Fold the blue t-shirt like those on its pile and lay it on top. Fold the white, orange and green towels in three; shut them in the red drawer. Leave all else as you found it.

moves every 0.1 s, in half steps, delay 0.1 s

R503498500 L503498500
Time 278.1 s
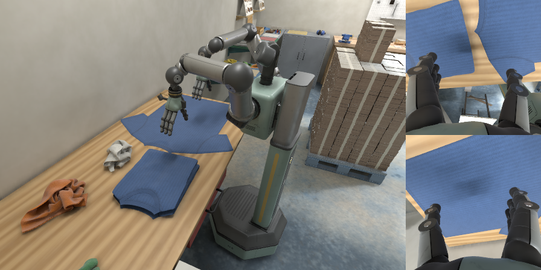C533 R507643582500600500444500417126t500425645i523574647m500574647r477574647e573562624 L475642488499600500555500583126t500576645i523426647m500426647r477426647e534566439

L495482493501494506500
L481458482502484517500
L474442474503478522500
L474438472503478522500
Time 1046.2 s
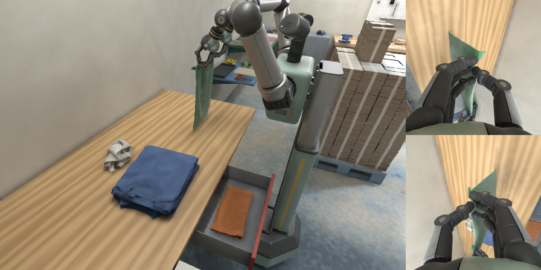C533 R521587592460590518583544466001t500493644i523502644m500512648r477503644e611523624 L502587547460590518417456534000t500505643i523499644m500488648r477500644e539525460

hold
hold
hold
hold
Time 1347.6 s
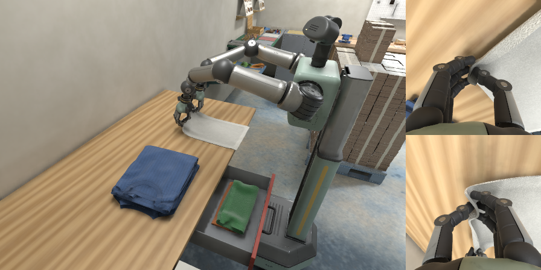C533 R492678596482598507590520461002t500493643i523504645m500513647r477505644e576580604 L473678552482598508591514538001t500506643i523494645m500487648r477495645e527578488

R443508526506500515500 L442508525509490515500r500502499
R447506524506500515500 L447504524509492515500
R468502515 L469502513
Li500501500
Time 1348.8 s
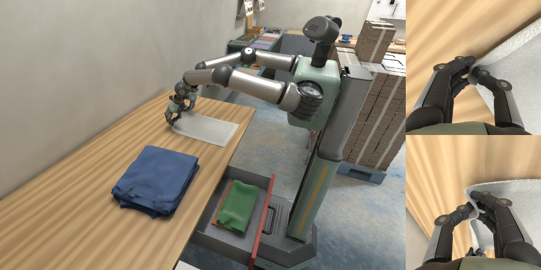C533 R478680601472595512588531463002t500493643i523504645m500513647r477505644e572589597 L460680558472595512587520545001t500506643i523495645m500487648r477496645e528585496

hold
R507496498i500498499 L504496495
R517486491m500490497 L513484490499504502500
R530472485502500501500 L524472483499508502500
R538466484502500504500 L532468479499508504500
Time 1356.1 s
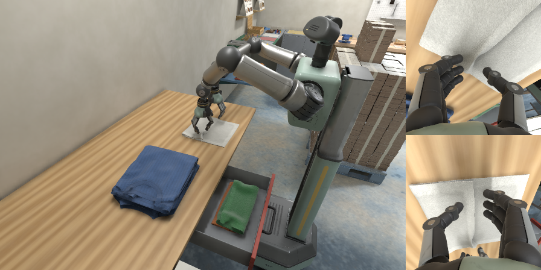C533 R528678580512599495591487461038t500471645i523527647m500527647r477527647e582578615 L506678536500600500598500521037t500528645i523472646m500473646r477473646e529563477

R514496496502502504500 L514492496500462500500t500501500e488524483
R515496494502502504500 L515492494500464500500m500500499e487528482
R515496494502500504500 L512492492500464500500
R515496494502500504500 L513494493500464500500
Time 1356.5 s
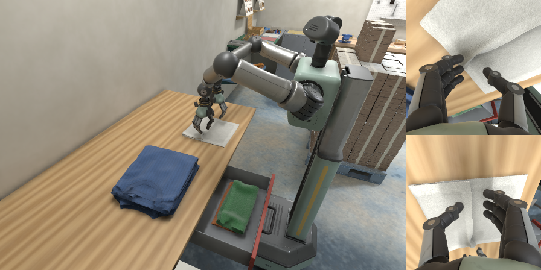C533 R530677579509600496591491460038t500471645i523527647m500527647r477527647e584577617 L508676535500600500586500551037t500528645i523473646m500473647r477474646e527567472

R517496495502500504500 L516494492500464500500
R518496494502500504500e506492505 L516494492500464500500
R519498492502500504500 L516494490499462502500
R518498494502500504500 L517496491499462502500
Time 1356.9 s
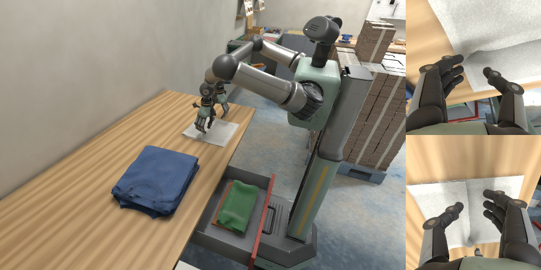C533 R533677578506600498591494460038t500471645i523527647m500527647r477527647e586576619 L510675534500600500568500573037t500528645i523473646m500473646r477474646e526568469

R518498494500500503500 L516496492500464500500
R519498495502502504500 L516498492500464500500
R518498494502502504500 L516498492500464500500
R518498494502500504500 L517498491498464499500
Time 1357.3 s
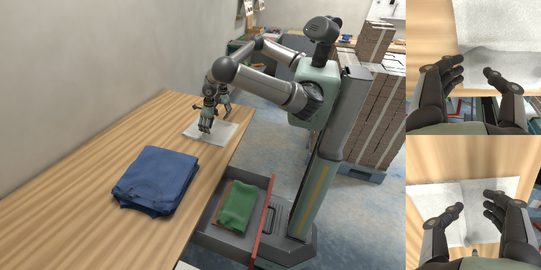C533 R537677576503600499591497459038t500471645i523527647m500527647r477527647e588575621 L514675532500600500545500589037t500528645i523473646m500473646r477474646e525569466

R517498495 L515496491500464500500
R515498494500500503500 L513498493500464500500
R512498494 L513500493500464500500
R512500494 L515500494500464500500
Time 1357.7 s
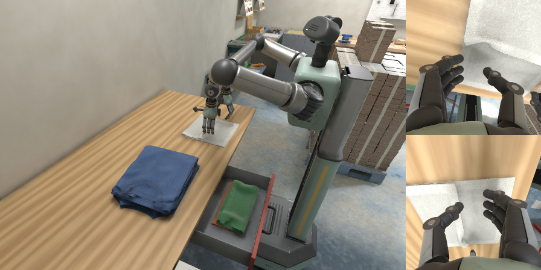C533 R540677575500600500591500459038t500471645i523527647m500527647r477527647e589575623 L517674530500600500518500598037t500528645i523473646m500473646r477474646e525571464

R514500496 L515500494500464500500e500500497
R514500496500502500500 L512500494500462500500e500500497
R514500496 L512500494499464502500e497508498
R512502494 L513502493499464502500
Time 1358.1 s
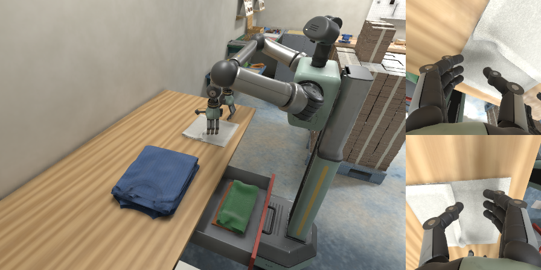C533 R542677574500600500591500459038t500471645i523527647m500527647r477527647e590575623 L519675529500600500490500600037t500528645i523473646m500473646r477474646e525572462

R511502496 L513502493500464500500e500502500
R512502494 L513502493500462500500e501496498
R514504496 L515502494500464500500
R514504496 L515504494500464500500
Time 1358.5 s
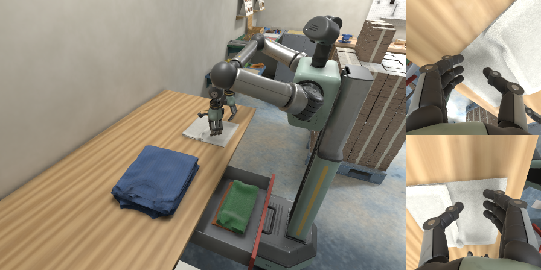C533 R545678573500600500591500459038t500471645i523527647m500527647r477527647e590575624 L522676527500600500463500593037t500528645i523473646m500473646r477474646e524572461

R514504496 L513506493500464500500
R515504494 L515506494500464500500
R515506494500502500500 L516506492500462500500
R515506494 L516506492500462500500
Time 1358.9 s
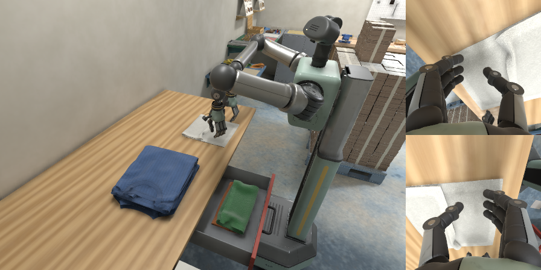C533 R547679572500600500591500458038t500471645i523527647m500527647r477527647e590576624 L524677526500600500438500579037t500528645i523473646m500473646r477474646e524575459

R518506494 L519508492500464500500
R518506494 L519510492498464499500
R518512494500500497500 L522516492497466498500
R523520493498500493500 L525530492497466495500
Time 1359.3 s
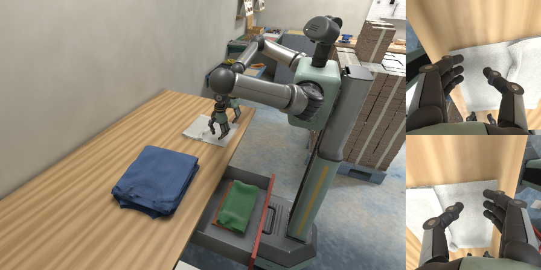C533 R551681571500600500591500458038t500471645i523527647m500527647r477527647e590577625 L528679525500600500419500558037t500528645i523473646m500473646r477474646e523578458

R521518493497500495500 L519528495497474495500
R510508497 L510514497
hold
L504498498500500500500
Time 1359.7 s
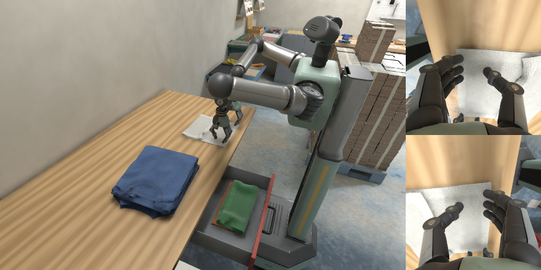C533 R554684570503600498590496458038t500471645i523527647m500527647r477527647e590580626 L531684523504600498409504542037t500528645i523473646m500473646r477474646e522582459

hold
R503504500 L502502501
R504512498 L505512504
R507518498 L507518503e498508512
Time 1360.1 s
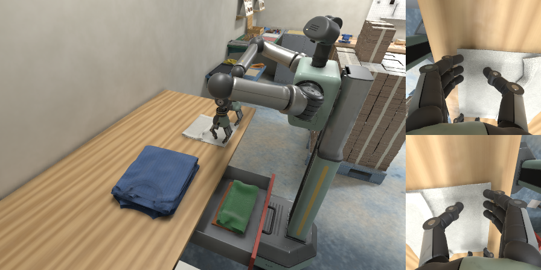C533 R554685570503600498590496458038t500471645i523527647m500527647r477527647e590580626 L532685523504600498409504542037t500528645i523473646m500473646r477474646e522582459

R508520499 L507520503e499508514
R507514498 L506514502
R504506498
hold
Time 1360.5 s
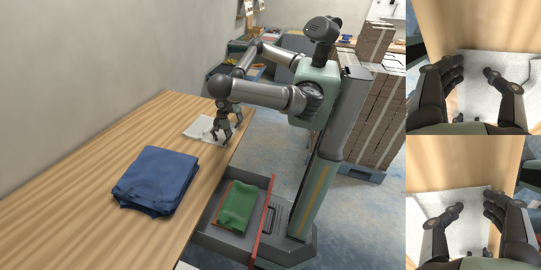C533 R555688570503600498590497457038t500471645i523527647m500527647r477527647e589583626 L533688524503600498409504542037t500528645i523473646m500473646r477474646e522583461

R503502500
L503504500
Lt500498500i500502500m500502500r500502500
R500504500t500505499i500497500m500497500r500497500 L500506500t500496500m500501500
R498504503500500497500t500510498i500495499m500494499r500495499 L499506502t500492498i500504499m500504499r500504499
R498504503t500513496i500493498m500492498r500493498 L499506502t500488497i500506499m500506499r500506499
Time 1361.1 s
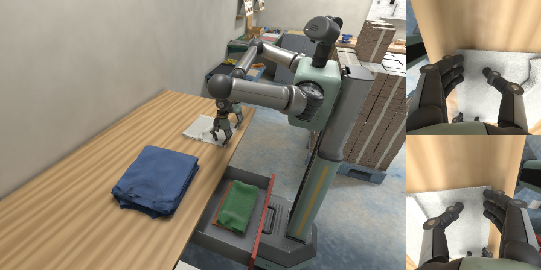C533 R555688570503600498590497457037t500472645i523526647m500526647r477527647e589583626 L532688524503600498409503542035t500527644i523474646m500474646r477475646e522584461

R499504502t500512496i500493498m500493498r500493498 L499506502t500489497i500506499m500506499r500506499
R499502502t500509498i500494499m500494499r500494499 L497504500t500491498i500506499m500505499r500505499
R498502503t500506499 L497502500t500493499i500505500m500505500r500505500
R496500502t500505500i500496500m500496500r500496500 L497502500i500505500r500505500
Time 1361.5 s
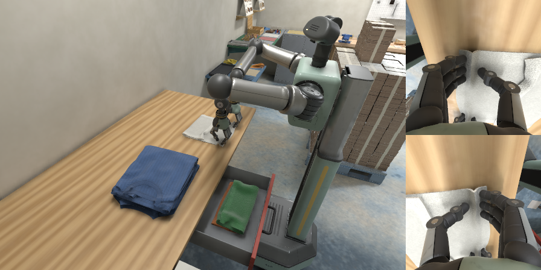C533 R554689570504600498590496458017t500484641i523519645m500519645r477519645e589583625 L531689525504600498409504542019t500516642i523480645m500480645r477480645e522584461

R496500502t500504500i500496500m500496500r500496500 L497502500t500496500i500504500m500504500r500505500
R496500502t500504500i500496500m500496500r500496500 L496502502t500496499i500505499m500504499r500505499
Rt500504500i500496500m500496500r500496500 L496502502t500496499m500505499r500504499
R496500502t500504500i500496500m500496500r500496500 L496502502t500496500i500504500m500504500r500504500
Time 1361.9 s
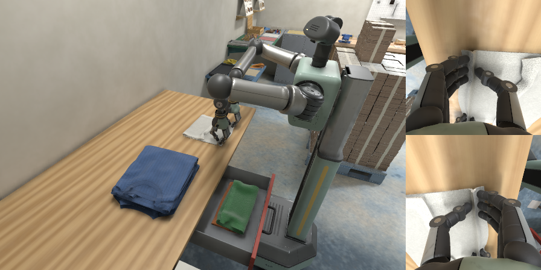C533 R553689571504600498590496458008t500489641i523515645m500515645r477515645e589583625 L531689525504600498410504542010t500511641i523485645m500484645r477485645e522584462

R496500502t500504499i500496500m500496500r500496500 L497502500t500497500i500503500r500503500
R498500503t500504498i500496499m500496499r500496499e498494496 L497502500t500497500i500503500m500503500r500503500
R498500503t500505499m500495499r500496500 L497502500t500496499i500503500m500504500r500503500
Ri500497500 Li500503500r500503500
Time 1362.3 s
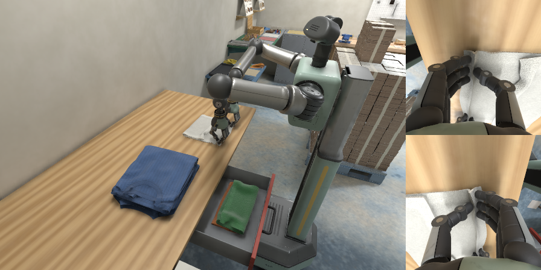C533 R552689571504600498590496458004t500491641i523511645m500513645r477511645e589583625 L530689526504600498409504542005t500508641i523488645m500486645r477488645e522584462

R500500500m500495499 Lt500496499i500503500m500505500r500503500
Rt500505498i500497500m500494499r500497499 Lm500505499r500503500
Rt500506498i500497499m500493498 Lt500495499i500503500
Ri500497499r500497499 Lt500495498i500503499m500506498r500503499
Rm500493498 Lm500506499r500504499
Ri500497499 Lt500494498i500503499
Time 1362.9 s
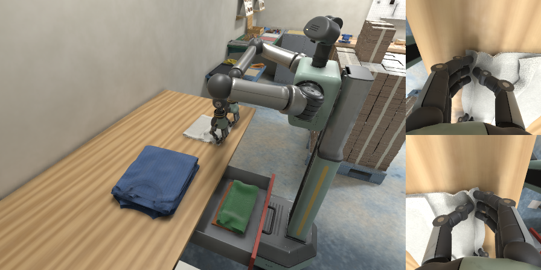C533 R552689571504600498590496458002t500492642i523508645m500512646r477509645e588582624 L529689526504600498409504542003t500507642i523491645m500487646r477490645e522584462

Rr500497499 L500502500
hold
Lm500507498r500503499
L500504500m500508498
Lt500494497
Rt500506497 Li500502500
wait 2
R496486502 L496488502r500504499
R490470503 L490472503
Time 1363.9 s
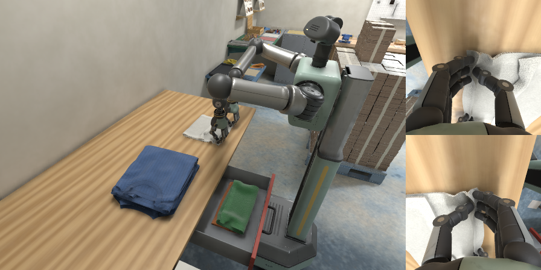C533 R552689571504600498590496458002t500492642i523507645m500512646r477508645e588582624 L529689526504600498409504542003t500507642i523493645m500487646r477491645e522584462

R486464504498500499500m500492498 L489466504500500497500t500493497i500502499
R485466506497500495500r500498500 L486466504499500494500
R481468508498500493500 L481468508496500492500
R477472510497500490500 L477472513496500492500
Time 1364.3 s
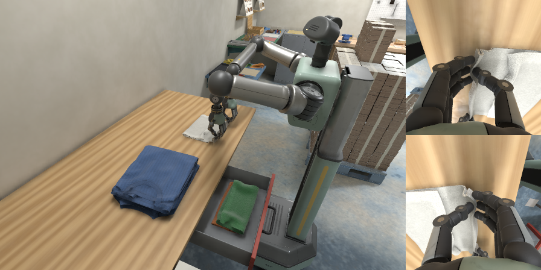C533 R548681573507600497590493458002t500492642i523506644m500512646r477507645e589579624 L526682527507600497410507542002t500507642i523494645m500487647r477493645e522581462

R474476513496500489500t500507497i500498500 L474476513496500492500m500508497
R472478513496500492500 L473478512495500491500
R472480513496500492500 L473480512495500491500e507478536
R472482513496500492500m500492497r500498499 L472482513496500492500e510470542
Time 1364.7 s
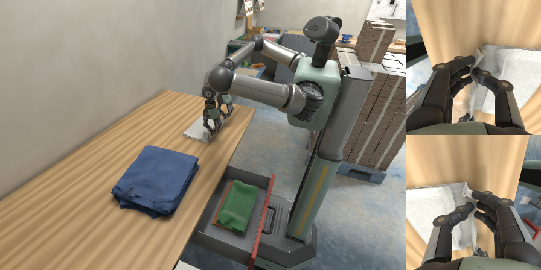C533 R542676575514599494590485458002t500492642i523506645m500512647r477507645e588576621 L520677530514599494411516542002t500507642i523494644m500487647r477493645e523578466

R472484513496500492500 L470484515496500492500e509482543
R470488515496500492500e479490463 L470488515496500492500
R468492515496500492500t500507497e476484453 L468492515496500492500
R468496515498500493500 L469496513498500493500
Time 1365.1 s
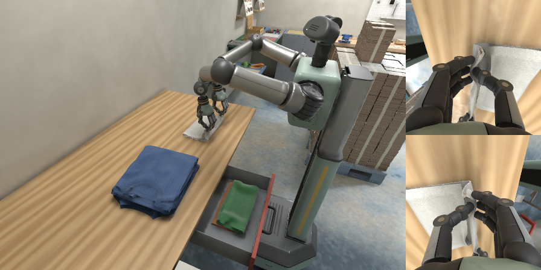C533 R536674578520598491589479459002t500492642i523506645m500512647r477506645e584575616 L514674533520598491412522541002t500507642i523494645m500487647r477493645e525574475

R468500515498500493500 L469500513497500495500
R469504513498500493500m500491497 L469504513497500495500
R469508513498502493500 L469508516497500495500
R470510515 L469510513498500496500
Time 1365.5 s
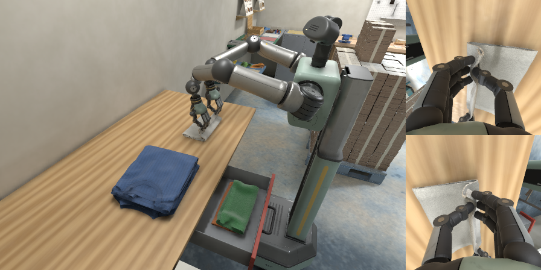C533 R527674582526596489587472459002t500493642i523506645m500513647r477506645e579575606 L505674536526596489413528541002t500507642i523494645m500487647r477493645e526576485

R470512515 L472510513500500500500
R472512513503500505500t500507497 L473514512501500506500
R476516511504498511500 L476516511504500511500
R478520511504500511500 L478520511504500511500
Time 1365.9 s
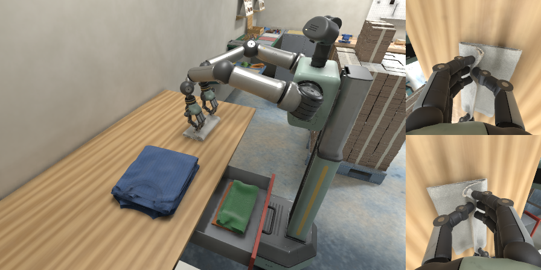C533 R520677585525596490587473459002t500493642i523506645m500512647r477506645e574579599 L498677540525596489413527541002t500507642i523494645m500487647r477493645e529580494

R478524511i500498499 L480524509
R478524511500500500500 L480524509500500500500
R488514506 L486512504
hold
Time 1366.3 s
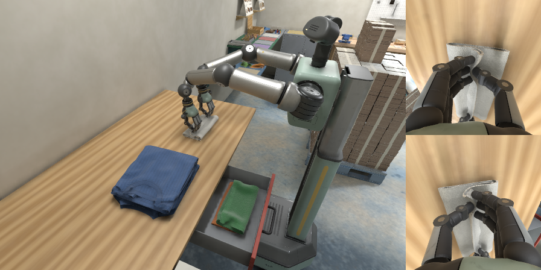C533 R514682588522597490588476459002t500493643i523505645m500512647r477506645e572585595 L493682542522597490412525541002t500507642i523494645m500487647r477493645e530585498

hold
L507498498
hold
hold
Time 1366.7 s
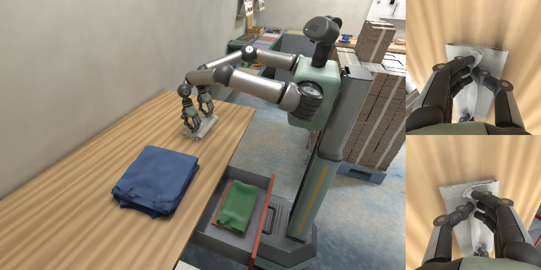C533 R514682588522597490588476459002t500493643i523505644m500512647r477506645e572585594 L493682542522597490412524541002t500507642i523494644m500487647r477493645e530586499

R504502501
hold
L505498497
R506498499
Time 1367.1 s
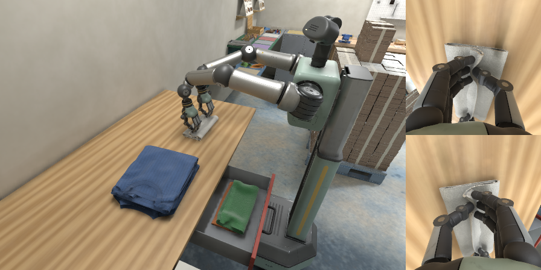C533 R514682588522597490588476459002t500493643i523505644m500512647r477506645e572585594 L493682542522597490412524541002t500507642i523494644m500487647r477493645e530586499

hold
hold
R507500501502500504500t500506498i500499500m500492498 L505500497502500504500t500494498m500508498
R510498497504500508500t500505498i500499500r500499500 L508498496504500508500t500495498i500501500
R510496497504500508500t500503499i500501500m500494498r500501500 L509496495504500508500t500497499i500499500m500506498r500500501
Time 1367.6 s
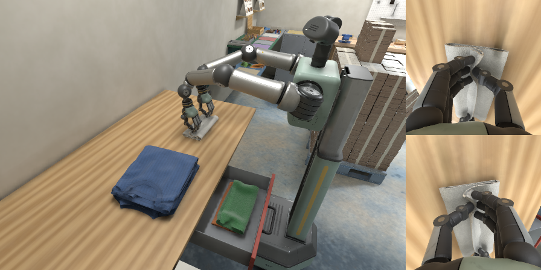C533 R515683588521597491588477459002t500493643i523505645m500512647r477506645e572585596 L493683542521597491412523541002t500507642i523494644m500487647r477493645e529585497

R508496496503500510500t500498501i500504501m500497499r500503501 L509496495504500508500t500503501i500496501m500503499r500497501
R508498496504500511500t500493502i500508502m500501499r500507502 L508498496504500511500t500508502i500493502m500499500r500493502
R507498498504500511500t500494502i500506502m500500499r500505502 L507498498504500511500t500507502i500495501m500501499r500495501
R508498496504500508500t500491502i500507501m500504499r500506501 L507496498505500509500t500510502i500494501m500497499r500493501
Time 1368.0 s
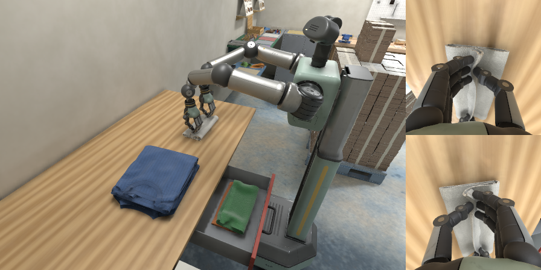C533 R516682587514599494589485458004t500490644i523509646m500512647r477509646e576582604 L494682541514599493411515542004t500509643i523491645m500487647r477491646e526582489

R508496496504500508500t500494501i500502500m500501500r500502500e509502520 L508496496504500508500t500504501i500498501m500499500r500498500
R507496498503500510500t500494500i500504500m500504500r500504500 L507496498504500508500t500505500i500495500m500495500r500495500
R506496499504500508500t500499500i500501500m500501500r500501500 L505496497504500508500t500501500i500498500m500498500r500498500
R504494498504500508500t500497500i500505500m500504500r500504500 L507496498504500508500t500504500i500495500m500495500r500495500
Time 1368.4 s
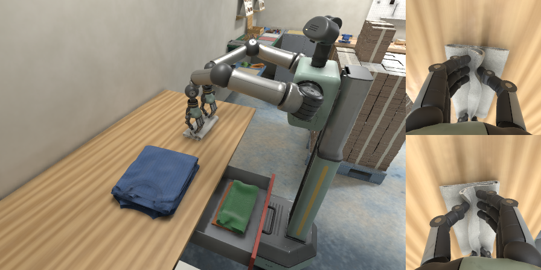C533 R517682587507600497590492458014t500483645i523514646m500514646r477514647e579580609 L495682541507600496410508542013t500517645i523486647m500486646r477486647e525580483

R505494497504500508500t500499500i500502500m500502500r500502500 L504494498504500508500t500502500i500498500m500498500r500498500
R505494497502500507500t500496500i500505500m500505500r500505500 L504494498505500507500t500505500i500495500m500496500r500496500
R506494499502500507500t500499500i500501500m500501500r500502500 L506494499505500507500t500502500i500499500m500499500r500499500
R506496499504500508500t500496500i500504500m500504500r500504500 L505496497502500507500t500504500i500496500m500496500r500496500
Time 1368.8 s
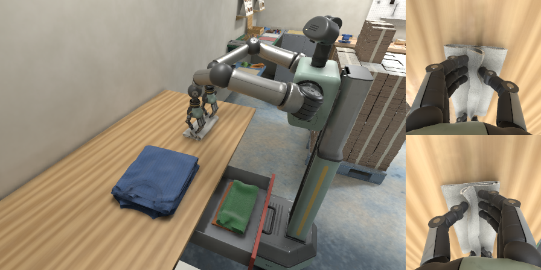C533 R517681586501600499590498457019t500481645i523518647m500518646r477517647e581579612 L496681541501600500409501542020t500520645i523482646m500482646r477482647e524579479

R504496498504500508500t500499500i500501500m500501500r500501500 L507496498502500507500t500502500i500499500m500498500r500498500
R504496498504500508500t500495500i500504500m500504500r500504500 L506496499504500508500t500505500i500495500m500495500r500495500
R507498498504500508500t500499500i500501500m500501500r500501500 L505496497504500508500t500501500i500499500m500499500r500499500
R508498496504500508500t500496500i500504500m500504500r500504500 L507498498504500508500t500504500i500496500m500496500r500496500
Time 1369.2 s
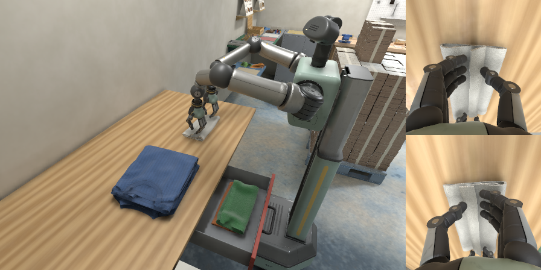C533 R517680586495600502590505458025t500478645i523520647m500520646r477520647e583578615 L496681540496600502410495542027t500523645i523479646m500479646r477479647e524578475

R507498498504500508500t500499500i500501500m500501500r500501500 L507498498504500508500t500501500i500498500m500499500r500499500
R507498498504500508500t500496500i500504500m500504500r500504500 L505498497504500508500t500505500i500495500m500495500r500495500
R507496498504500508500t500499500i500501500m500501500r500501500 L505496497504500508500t500501500i500499500m500499500r500499500
R505496497504500508500t500496500i500504500m500504500r500504500 L507496498504500508500t500504500i500496500m500496500r500496500
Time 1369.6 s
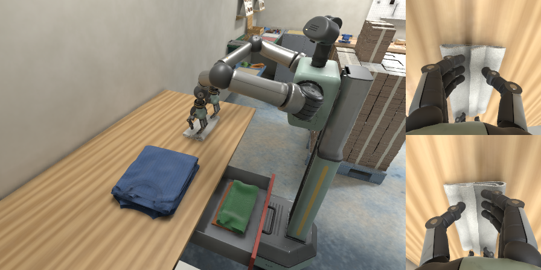C533 R518680586489599505590512458030t500475645i523523647m500523647r477523647e584577617 L497680540490599505410489542033t500526645i523475647m500476647r477476647e523578472

R504496498502500507500t500493500i500507500m500506500r500506500 L507498498505500507500t500507500i500494500m500494500r500494500
R504498498502500504500t500490500i500510500m500510500r500510500 L504498498502500504500t500509500i500491500m500491500r500491500
Lm500493500r500493500
Li500496500
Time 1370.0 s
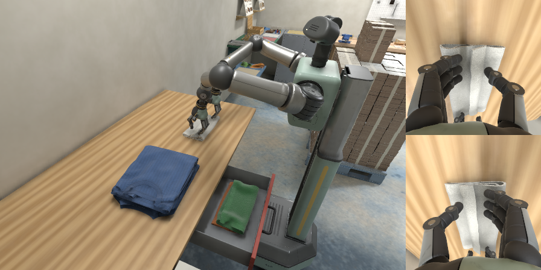C533 R519680586485599507589517458042t500469645i523530647m500529647r477529647e586576618 L498680540485599507411483542045t500532645i523469647m500469647r477469647e523577469

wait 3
R503498500
hold
hold
R502500497t500502500i500499500m500499500r500499500 L504498501502500501500t500499500i500501500m500501500r500501500
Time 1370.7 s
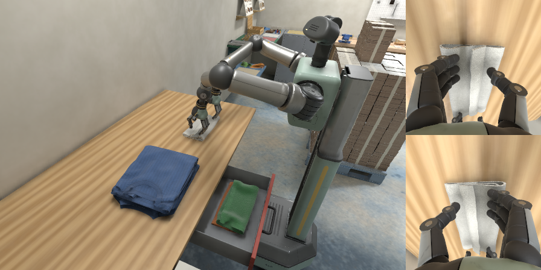C533 R519680586485599507589517458052t500465645i523534647m500534647r477534647e585576618 L498680540485599507411483542052t500536645i523466647m500466647r477466647e523577470

R504502495500500503500t500505499i500498500m500498500r500497500 L507500501t500495499i500502500m500502500r500502500
R505502494502500504500t500502500m500499500r500498500 L507502501502500504500t500498500i500501500m500501500
R505502494502500504500t500504500i500496500m500496500r500495500 L506504502t500496500i500504500m500504500r500505500
R503502493502500504500t500504500i500495500m500495500r500495500 L506504502502500504500t500496500i500505500m500505500r500505500
